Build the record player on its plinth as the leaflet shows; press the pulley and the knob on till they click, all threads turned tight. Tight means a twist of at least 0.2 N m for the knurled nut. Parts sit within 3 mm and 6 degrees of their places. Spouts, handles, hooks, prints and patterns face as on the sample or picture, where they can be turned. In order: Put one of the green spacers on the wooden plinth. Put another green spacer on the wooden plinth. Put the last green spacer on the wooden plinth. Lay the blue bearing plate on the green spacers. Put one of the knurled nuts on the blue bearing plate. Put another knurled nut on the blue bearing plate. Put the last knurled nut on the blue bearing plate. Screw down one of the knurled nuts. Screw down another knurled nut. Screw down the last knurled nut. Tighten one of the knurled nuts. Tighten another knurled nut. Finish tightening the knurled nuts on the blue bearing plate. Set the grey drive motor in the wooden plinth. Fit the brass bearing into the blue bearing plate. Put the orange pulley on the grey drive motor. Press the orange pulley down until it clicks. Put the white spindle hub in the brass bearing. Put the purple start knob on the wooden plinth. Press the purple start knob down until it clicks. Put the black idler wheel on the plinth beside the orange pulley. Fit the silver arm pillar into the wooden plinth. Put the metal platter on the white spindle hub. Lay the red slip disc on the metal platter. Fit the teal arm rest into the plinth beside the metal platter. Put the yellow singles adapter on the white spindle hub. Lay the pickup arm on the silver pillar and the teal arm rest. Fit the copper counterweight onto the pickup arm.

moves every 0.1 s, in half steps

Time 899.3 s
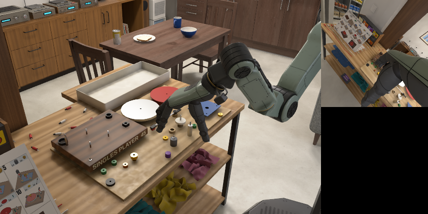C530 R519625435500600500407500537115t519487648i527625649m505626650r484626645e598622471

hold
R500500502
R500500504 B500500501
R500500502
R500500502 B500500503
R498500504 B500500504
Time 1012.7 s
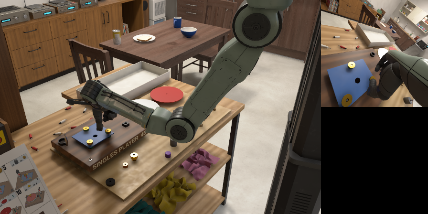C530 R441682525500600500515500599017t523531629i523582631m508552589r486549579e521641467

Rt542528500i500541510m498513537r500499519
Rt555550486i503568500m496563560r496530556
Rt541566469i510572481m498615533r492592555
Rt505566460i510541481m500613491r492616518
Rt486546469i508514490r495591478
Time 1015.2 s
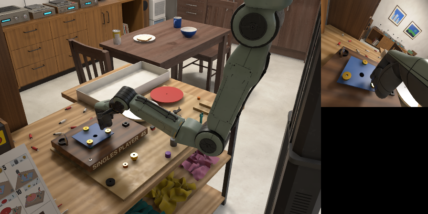C530 R440684524484598511437481576000t528553597i523557649m508553590r486548580e546650461

R502502502505452512500
R502502502505454512500
R500502502503456512500
R500504502501458512500
R500504502501462512500
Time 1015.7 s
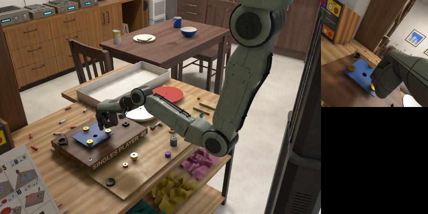C530 R440684524470595505414471542000t528553597i523557649m508553590r486548580e552651461

R502502504499468510500
R500500502500478506500
R500500502500490502500
R500500500
hold
hold
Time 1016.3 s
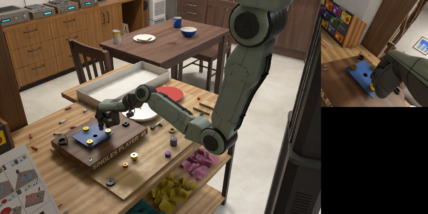C530 R439684524466594501410468530000t528553597i523557649m508553590r486548580e552650464

R500510502
R500522504
R501522508
R503516512
R511510521
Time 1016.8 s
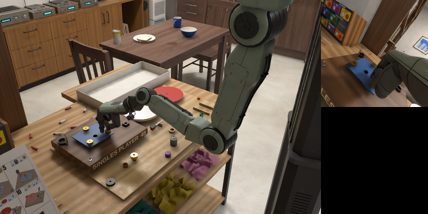C530 R440689526466594500410468531000t528553597i523557649m508553590r486548580e552650464

R520504527
R530500524
R537500513
R538500495
R532500478
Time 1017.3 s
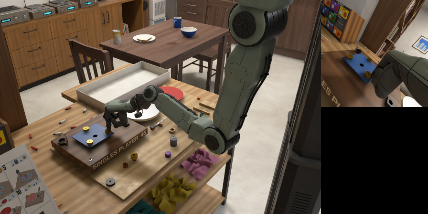C530 R448689531466594501411467531000t528553597i523560650m508553590r486548580e554651463

R517502465500498500500i501497499
R497500458i501497499
R475500458
R460500473t500501500
R458500499i499502501
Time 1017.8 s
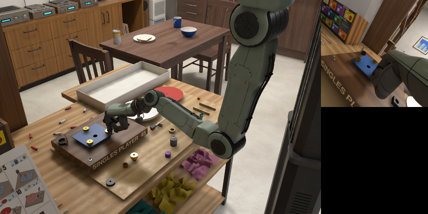C530 R447689522466594500410468530000t527552597i524553647m508553590r486548580e557651460

R464500524
R483500539i499504501
R501498544i499506502
R523498540
R536498523i500497499
